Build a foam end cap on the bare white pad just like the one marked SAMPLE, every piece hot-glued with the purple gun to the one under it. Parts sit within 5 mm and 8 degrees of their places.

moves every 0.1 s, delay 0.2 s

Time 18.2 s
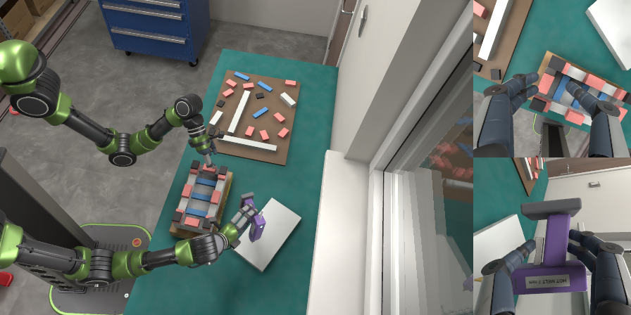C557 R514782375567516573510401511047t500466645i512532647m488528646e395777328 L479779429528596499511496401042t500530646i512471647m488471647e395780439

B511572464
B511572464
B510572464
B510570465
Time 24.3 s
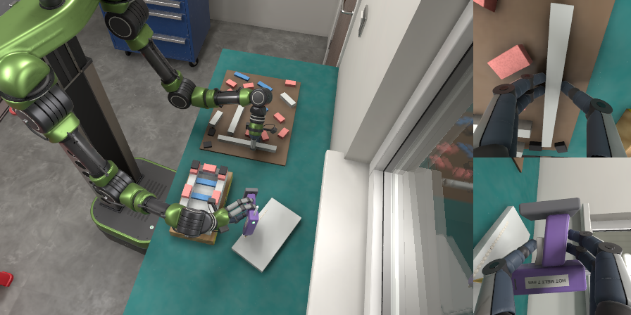C557 R513786382588516544514401507043t500468645i512530646m488526647e394782402 L522818472500600500476500403021t500520646i512482646m488483647e444780511

Rt500507499i500496500m500496499 L499493501t500501500i500501500m500501500
R499498500t500506499i500497500m500497499 L500486499500499500500t500500501
R499494500t500505499i500498500m500498500 L503474494500493500500t500498500
R499490501t500505499 L508466486500485500500t500496498i500502499m500502499
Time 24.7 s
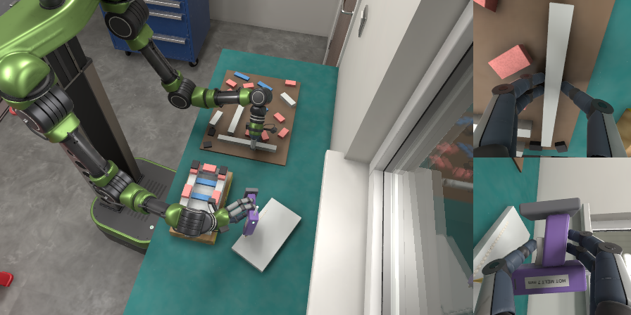C557 R513786382588516544514401507043t500468645i512530647m488526646e394782402 L522817473500600500476500403023t500521645i512481647m488481647e444780511

R501483504t500505499m500498499 L514470476500473500500t500496498i500503499m500503499
R504480508i500498499 L520479467500463500500t500498499
R512482519t500505499m500498499 L523490462500456500500t500498500
R518489529 L525495461500455500500m500503499
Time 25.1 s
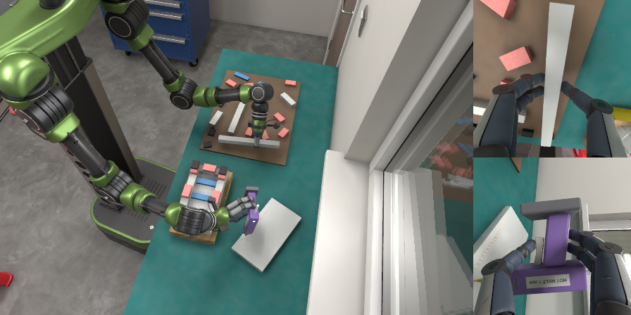C557 R513784382589516544514401507046t500467645i512532647m488528647e395782401 L525807468500600501492501400021t500520645i512482646m488482646e447779509

R521496534 L524499462500456499500t500497499
R520500532 L521502466499461499500
R514503524 L515506475499471498500
R508504515m500498500 L508508485500482498500
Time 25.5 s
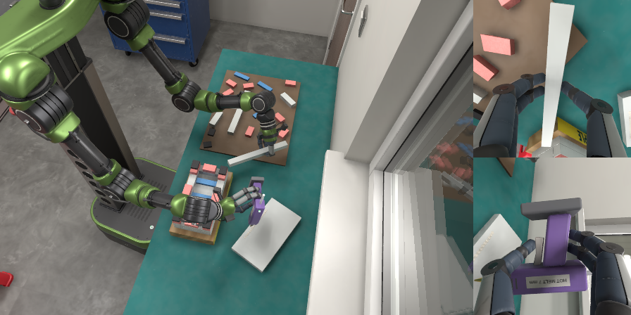C557 R518779389588516544514401507047t500466645i512532647m488528646e398781403 L532805456499600501538502407021t500520645i512482646m488482646e451776503

L503507494
R500501502 L500503498500497499500
hold
hold
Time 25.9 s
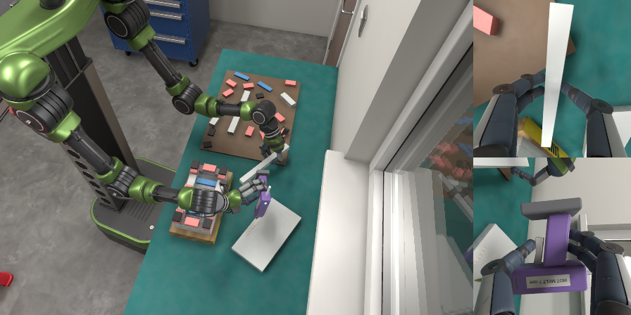C557 R523781397588516544514401507048t500466645i512532647m488529647e400780405 L538807448500600501566501425020t500520645i512482646m488482646e451774499

hold
Rt500505499 B500497501
B501490503
B503480505
